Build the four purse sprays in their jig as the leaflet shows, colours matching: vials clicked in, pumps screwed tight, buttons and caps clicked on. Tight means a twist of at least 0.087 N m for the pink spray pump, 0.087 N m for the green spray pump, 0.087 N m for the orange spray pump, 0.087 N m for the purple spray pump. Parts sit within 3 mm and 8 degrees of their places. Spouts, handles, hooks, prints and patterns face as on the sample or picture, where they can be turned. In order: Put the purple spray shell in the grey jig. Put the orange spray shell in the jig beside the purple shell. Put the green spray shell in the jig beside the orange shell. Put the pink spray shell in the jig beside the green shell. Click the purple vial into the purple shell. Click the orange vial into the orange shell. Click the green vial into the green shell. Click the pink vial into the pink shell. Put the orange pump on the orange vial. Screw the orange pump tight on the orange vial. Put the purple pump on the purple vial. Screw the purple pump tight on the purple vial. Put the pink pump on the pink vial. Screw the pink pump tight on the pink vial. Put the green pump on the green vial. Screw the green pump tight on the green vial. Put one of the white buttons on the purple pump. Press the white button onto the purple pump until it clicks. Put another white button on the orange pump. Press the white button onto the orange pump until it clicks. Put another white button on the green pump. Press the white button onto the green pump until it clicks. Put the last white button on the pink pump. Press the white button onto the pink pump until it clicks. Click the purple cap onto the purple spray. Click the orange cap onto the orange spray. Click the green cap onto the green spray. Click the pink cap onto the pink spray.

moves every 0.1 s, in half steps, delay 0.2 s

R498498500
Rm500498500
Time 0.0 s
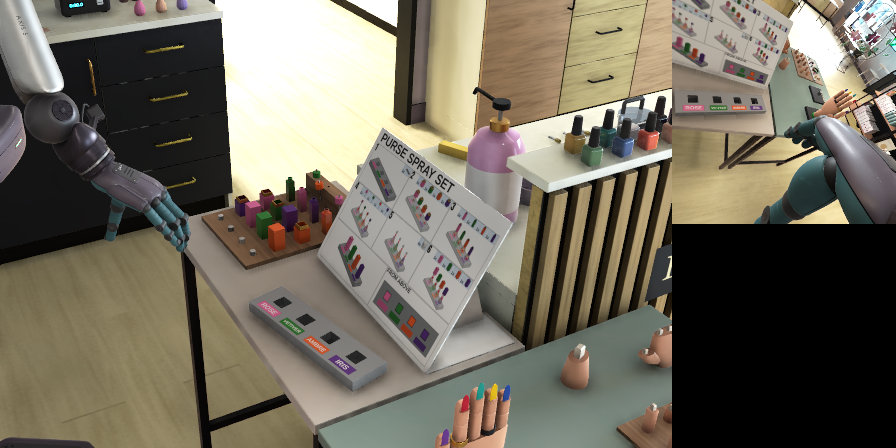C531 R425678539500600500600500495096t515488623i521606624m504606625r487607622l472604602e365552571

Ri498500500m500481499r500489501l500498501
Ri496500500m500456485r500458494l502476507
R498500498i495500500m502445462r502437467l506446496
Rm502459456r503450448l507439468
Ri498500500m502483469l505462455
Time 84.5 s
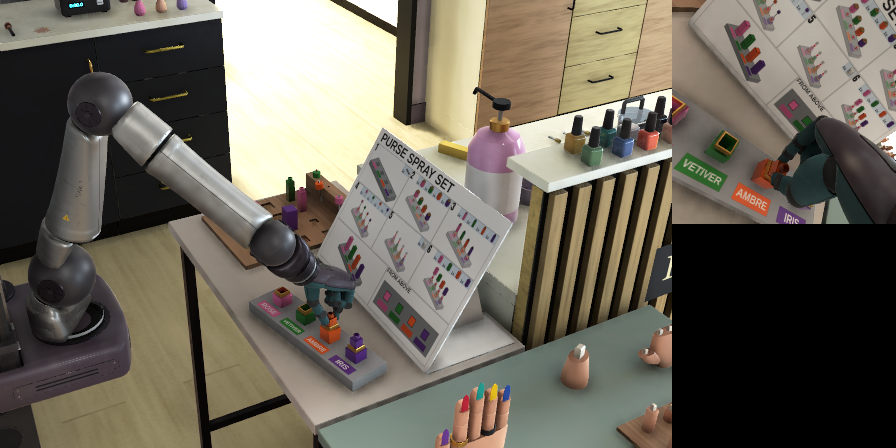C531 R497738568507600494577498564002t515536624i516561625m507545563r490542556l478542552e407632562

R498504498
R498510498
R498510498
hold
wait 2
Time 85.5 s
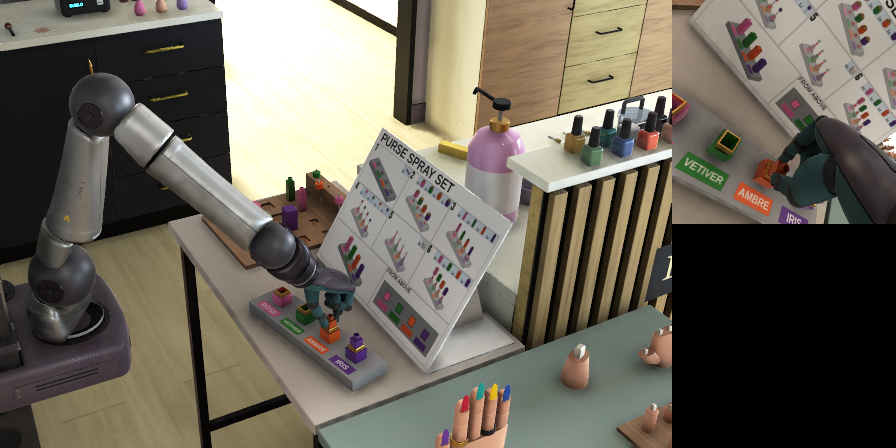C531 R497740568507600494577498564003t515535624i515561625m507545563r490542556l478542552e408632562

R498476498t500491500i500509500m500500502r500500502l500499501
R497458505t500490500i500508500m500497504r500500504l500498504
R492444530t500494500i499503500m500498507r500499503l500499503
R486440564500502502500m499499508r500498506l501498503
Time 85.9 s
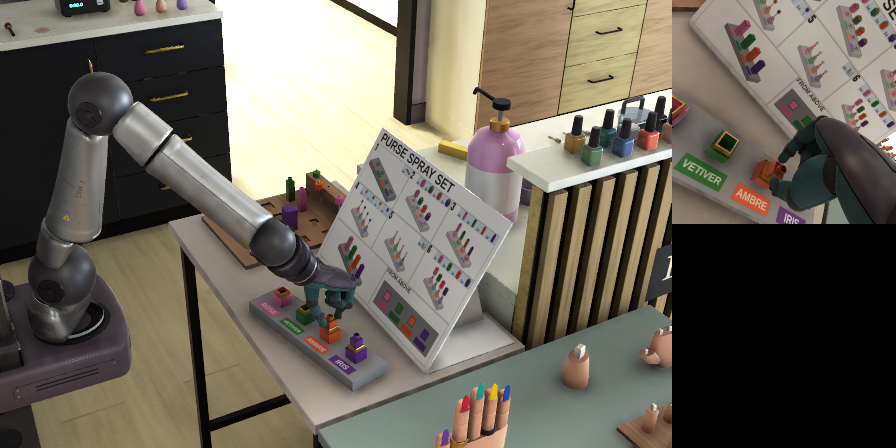C531 R497738568507600494577498564013t515529624i515568626m507545564r490542558l478541552e407632562

R479450600i500498500m499500506r500499505l501499504
R476466623502504502500m500501504r500500505
R474480634502504502500m500500502r500500502l500501503
R473488638502506502500m500501502r500500501l500500502
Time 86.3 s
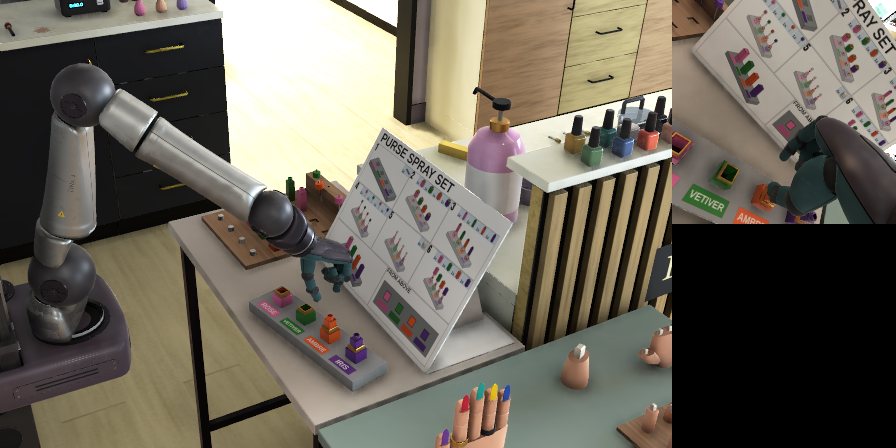C531 R495729579507600494577498563016t515525624i515569626m506543572r490540564l478539557e400629565

R471492640502506502500r500500501
R471496642502506502500
R471498642504506501500
R473498640504508501500
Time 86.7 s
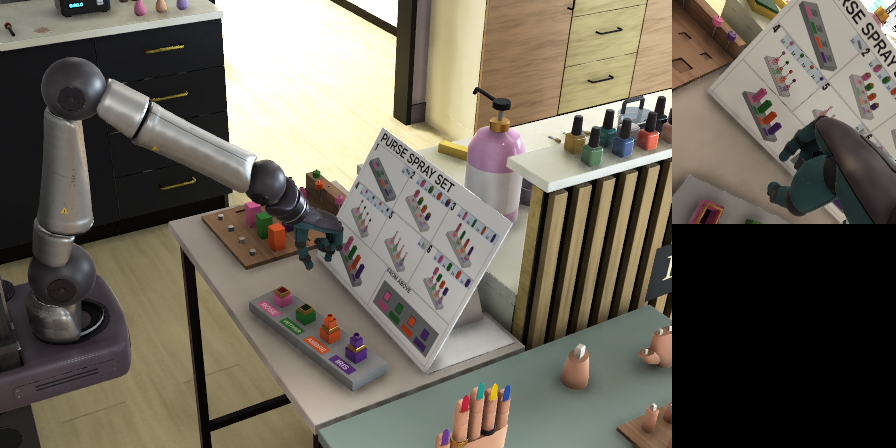C531 R491727602505600495579499561017t515525624i515569626m506544574r490540566l478539560e396628569

R471498640504508501500
R471496640502508502500
R471496640502508502500
R473496640502508502500
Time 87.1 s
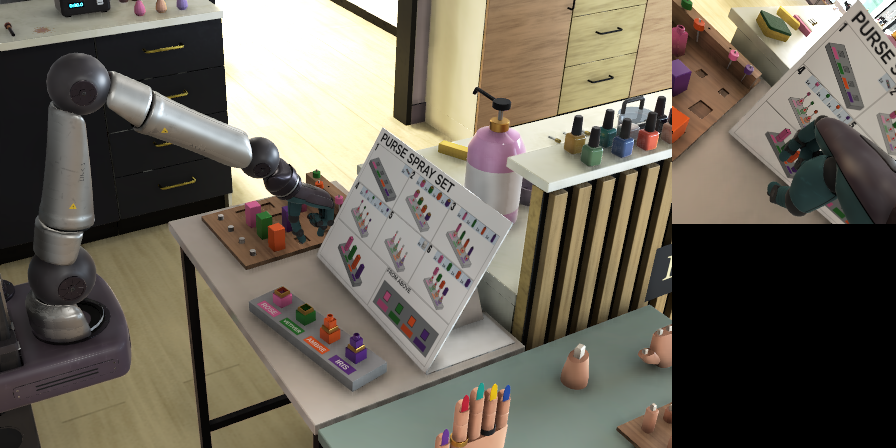C531 R486727625504600496582499558017t515525624i515569626m506544574r490540566l478539560e395629576

R471498640502508502500
R471498640502508502500
R471498640504508501500e488530592
R473498638504508501500
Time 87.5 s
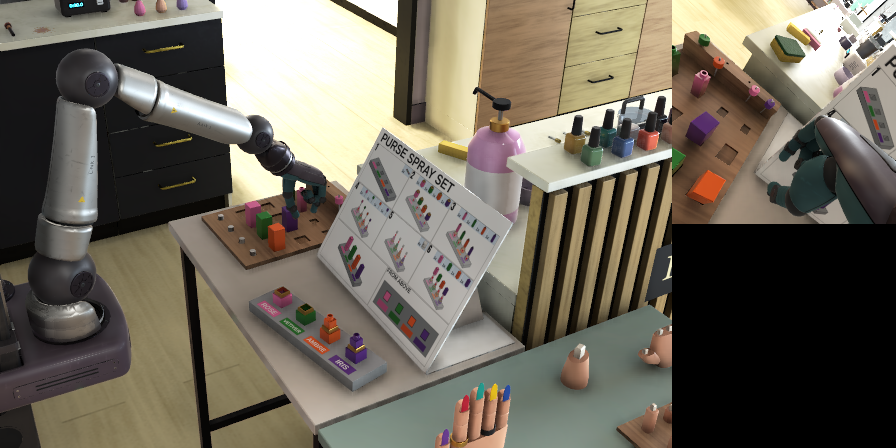C531 R482727649503600497584499554017t515525624i515569626m506544574r490540566l478539560e395631588

R473498638502508502500
R473498640502506502500
R471500640502506502500
R473504638502506502500
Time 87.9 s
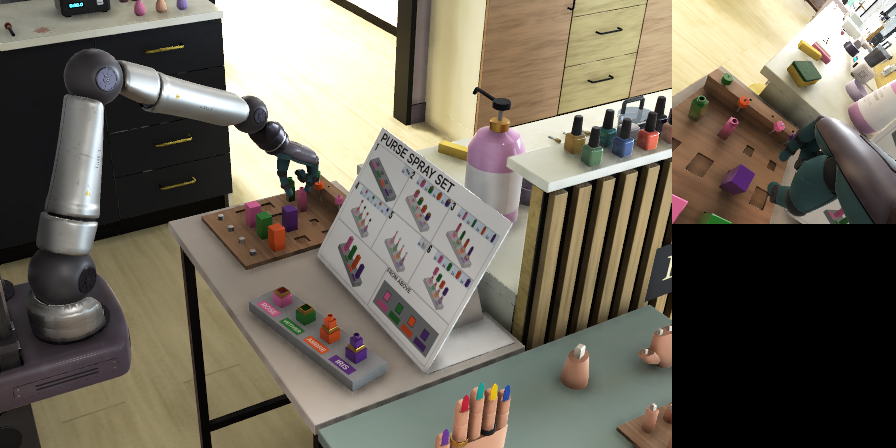C531 R478727672502600498586499550017t515525624i515569626m506544574r490540566l478539560e393637603

R473512632
R474520624502504502500
R478526596
R486530564
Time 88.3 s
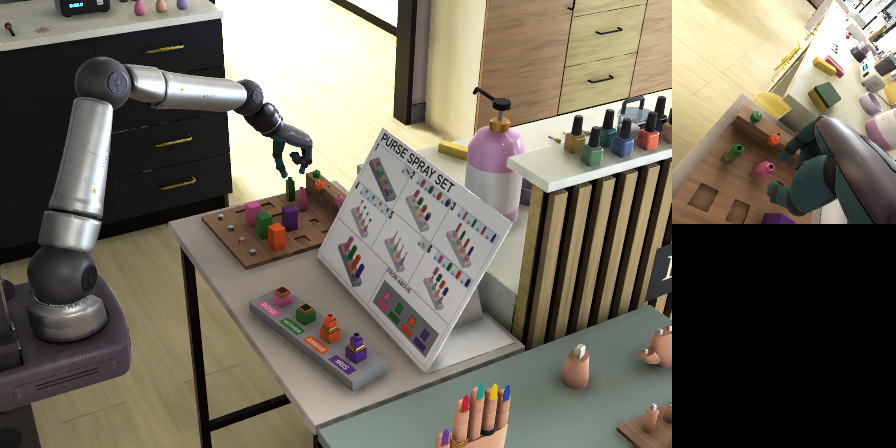C531 R473728695501600499588500548017t515525624i515569626m506544574r490540566l478539560e393646617

R492522532
R496512513502500500500
hold
hold
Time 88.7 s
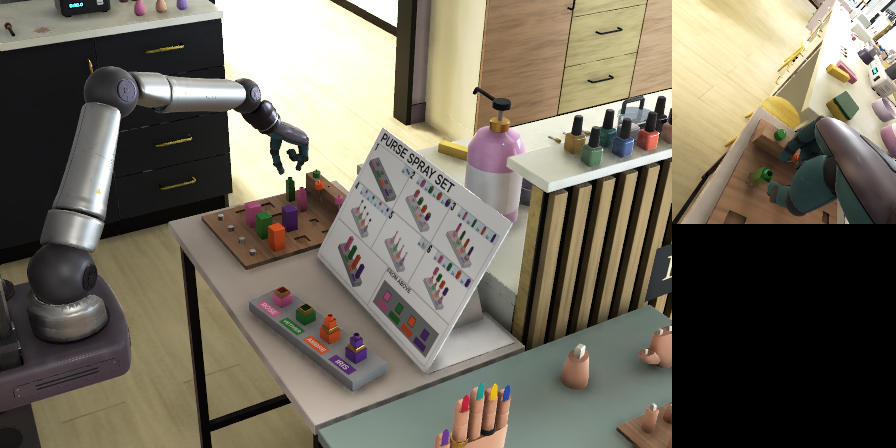C531 R471732706500600499588500547017t515525624i515569626m506544574r490540566l478539560e393653626

hold
hold
hold
R499496496
R499496494
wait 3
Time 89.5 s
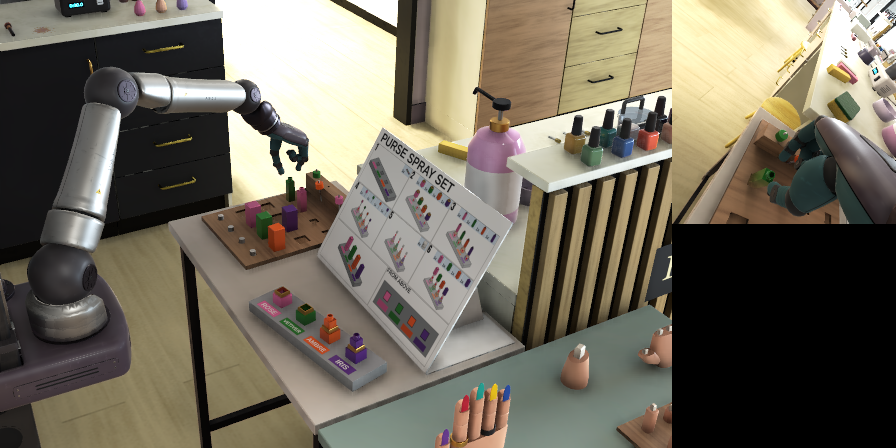C531 R471733707500600500588500547017t515525624i515569626m506544574r490540566l478539560e393654626

R500516498
R500532498
R500546498
R499544496
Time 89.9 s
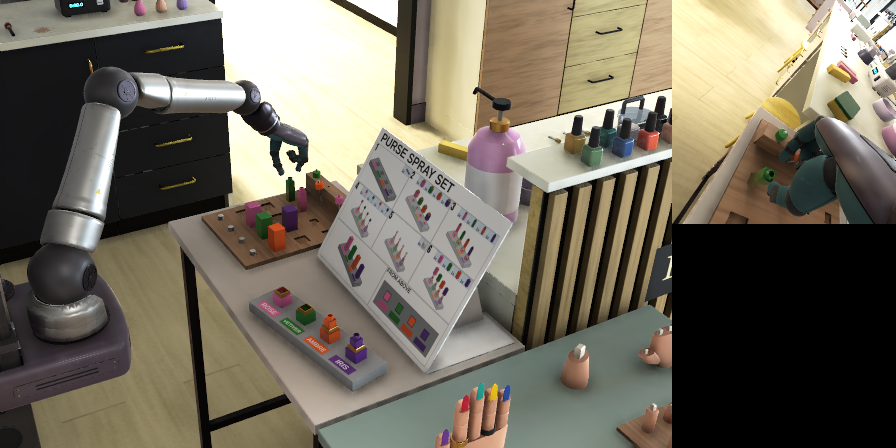C531 R471734706500600500588500547017t515525624i515569626m506544574r490540566l478539560e393654626

R499532496
hold
hold
hold
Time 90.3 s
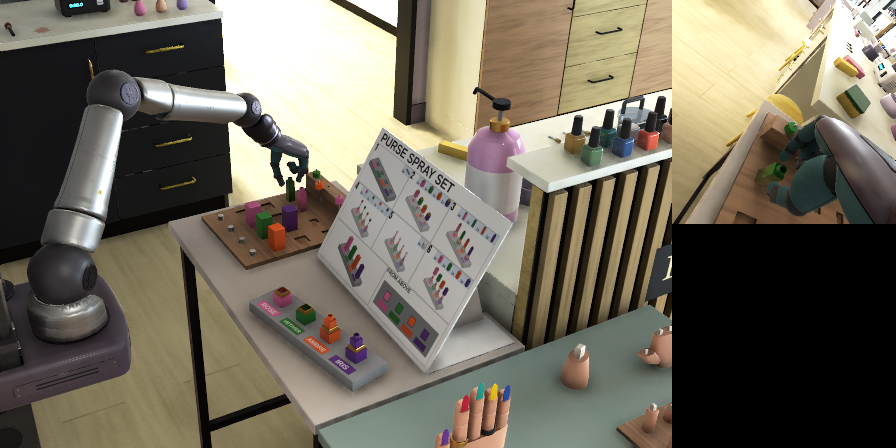C531 R471741706500600500588500547017t515525624i515569626m506544574r490540566l478539560e394656628

hold
Rt500504500i500494499
hold
Rt500504500i500494500
Rt500504500i500496500
Rt500504500i500496500
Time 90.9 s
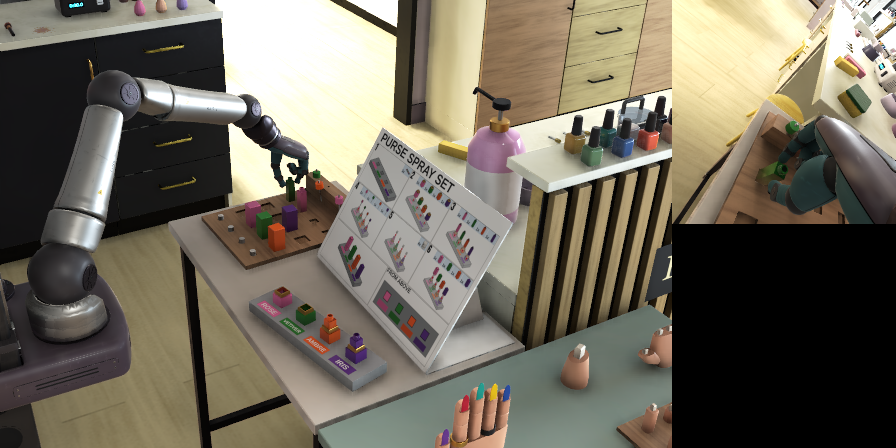C531 R471741706500600500588500547012t515528624i515565625m506544574r490540566l478539560e394656628

Ri500495500
Rt500504500i500498500
Rt501513496i502488495m500500499r500500499l501500499
Rt503526489i505475488m500500497r500500497l501500497
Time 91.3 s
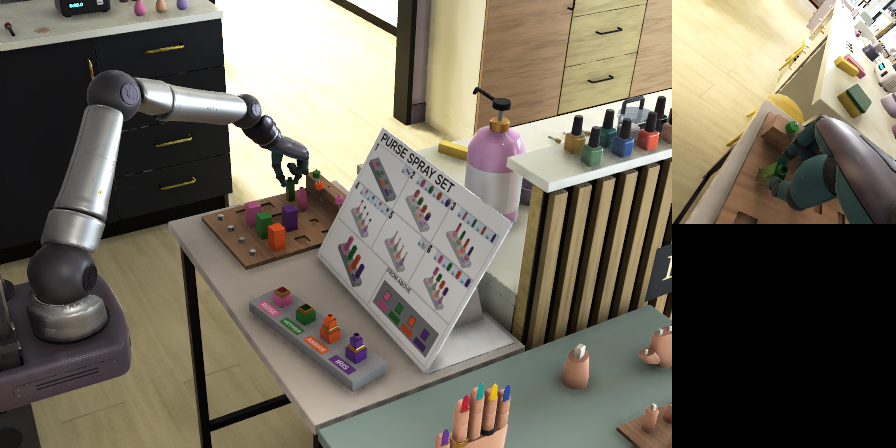C531 R471741706500600500588500547006t515531624i515561626m506544574r490540566l478539560e394656628

Rt505536482i508465480
R500488498i507466481m500500497r500500497l501500497
R500472498m500500497r500500497l501501497
R501444494m500500497
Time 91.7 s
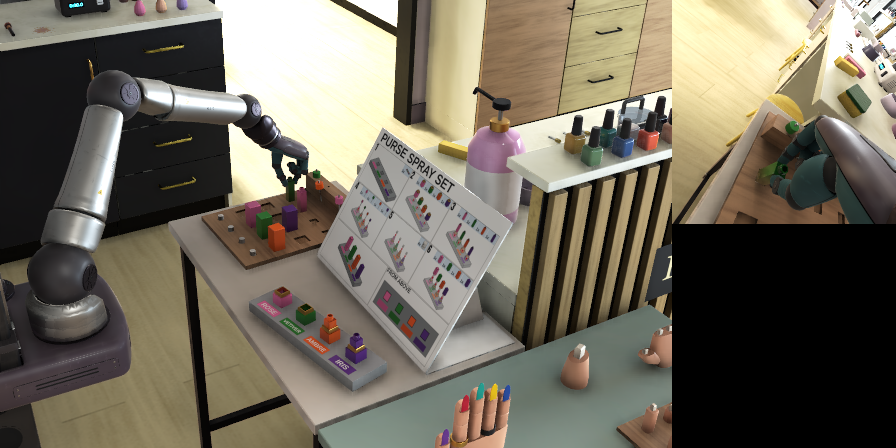C531 R471741706500600500588500547003t515534624i516559625m506544572r490540564l479539557e394656628

R500414488500498500500m500500497r500500497l500500498
R502396471m500500497l500500498
R505390446498496500500m500500497r500501497l500500498
R508410417496494501500
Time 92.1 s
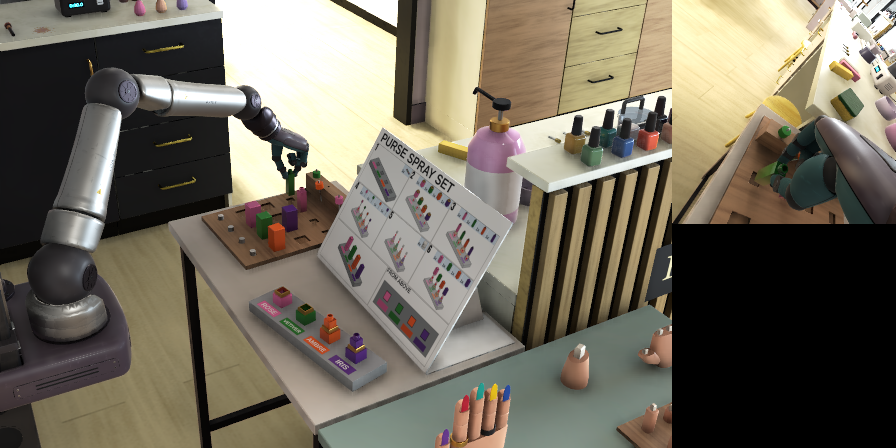C531 R471734706500600500588500547002t515534624i516559625m506544569r490540561l479540554e394654626

R513438391494494501500m500500497r500501498l500501498
R514468375492494502500
R514486367490494502500
R514496365490492502500m500501498r500501499l500501499
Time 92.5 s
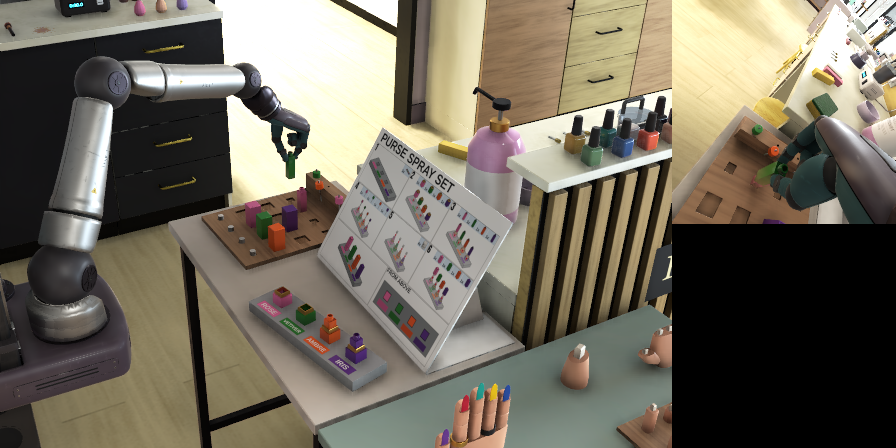C531 R473719695500600498587501550002t515534624i516559625m507544565r490541558l479540552e393644615

R515500362492492502500
R515502362492492502500
R515502362492492500500r499501499
R515502362492492500500
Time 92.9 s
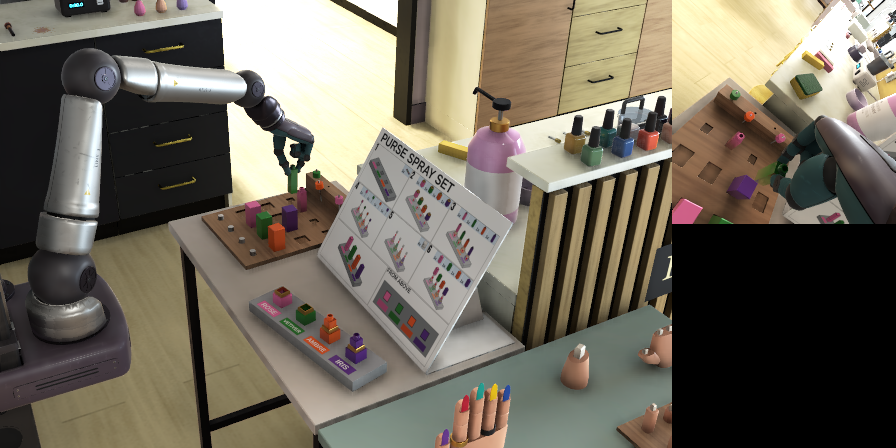C531 R475717673499600493585504553003t515534624i516559625m507545563r490542557l478541551e392636602

R515502362492490502500
R513502363490490502500
R516502364490492502500
R516502364490492502500
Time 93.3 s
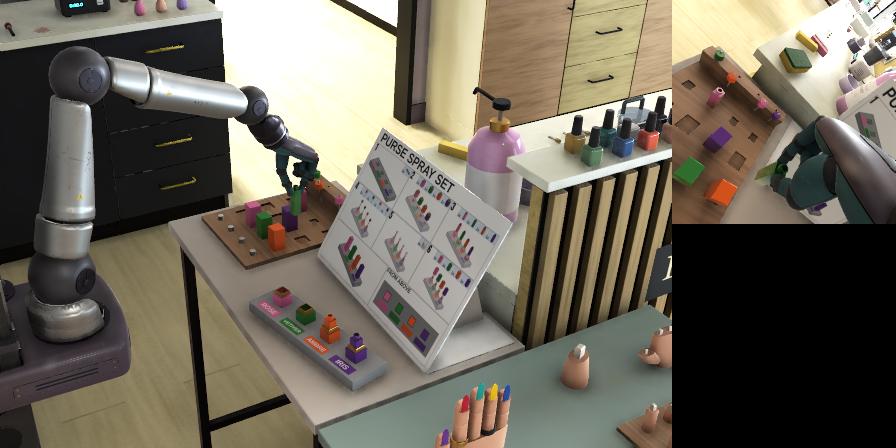C531 R478718650500599489582507557003t515534624i516559625m507545562r490543556l478541551e391631589

R515502362492492502500
R515502362492492502500
R513502363492492502500
R514504365492494502500
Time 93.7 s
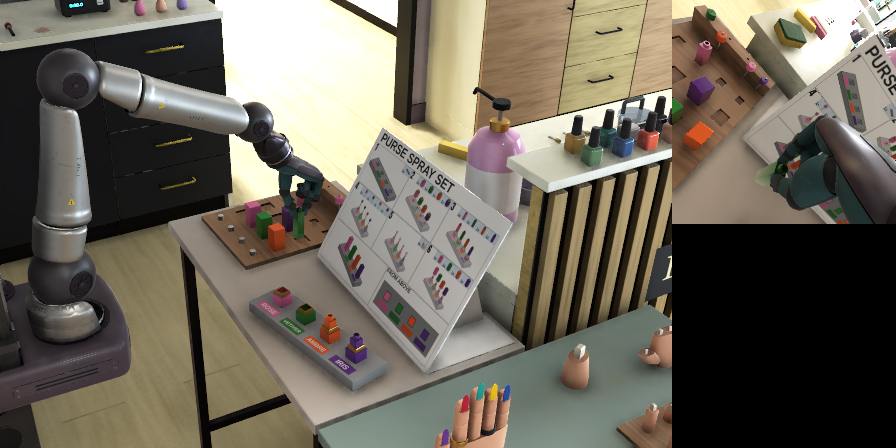C531 R481719628499599484579511560003t515534624i516559625m507545562r489543556l478541551e390628579

R514504365492494502500
R514510367492494502500
R513518373492494502500
R512528396492496502500
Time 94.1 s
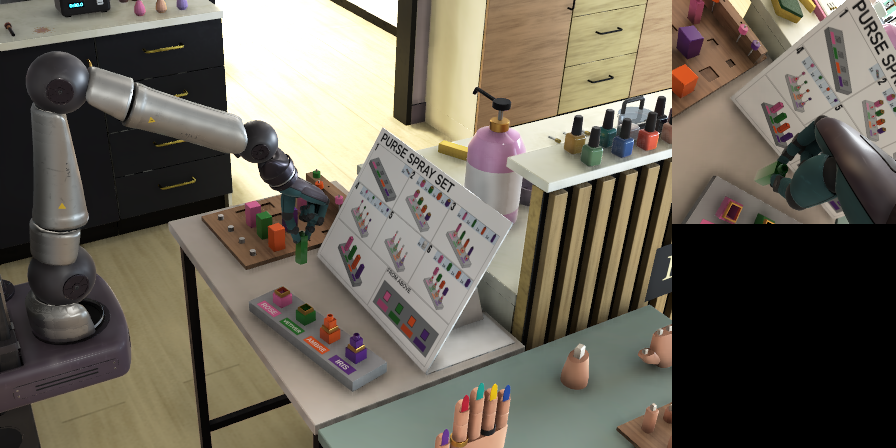C531 R483719605499598480577514563003t515534624i516559625m507545562r489543556l478541551e388627573

R508536427
R504532458
hold
R498508492
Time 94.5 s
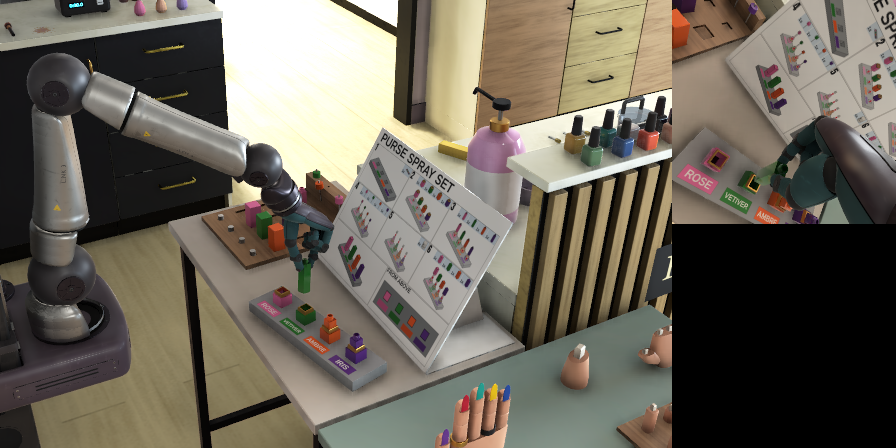C531 R486723587499597476575517564003t515534624i516559625m507545562r489543556l478541551e390628571

hold
hold
hold
hold
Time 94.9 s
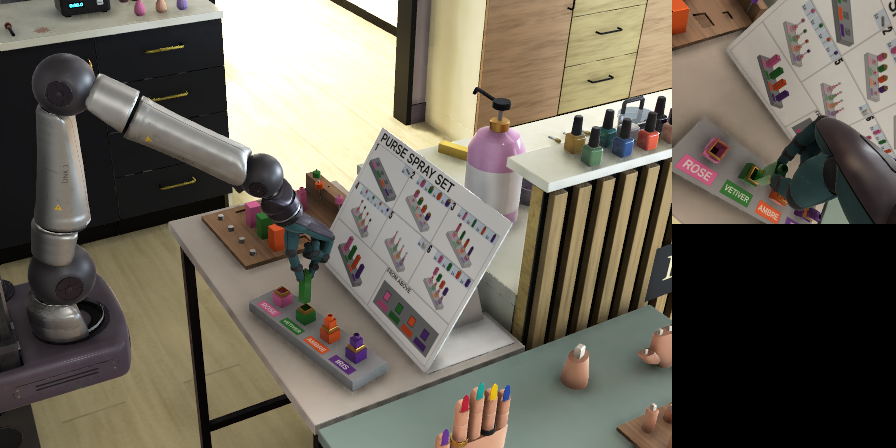C531 R486726585499597475575517564003t515534624i516559625m507545562r489543556l478541551e391628572

hold
hold
R498500500
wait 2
R500504498502502498500
R500510498501506496500
R500512498501506496500
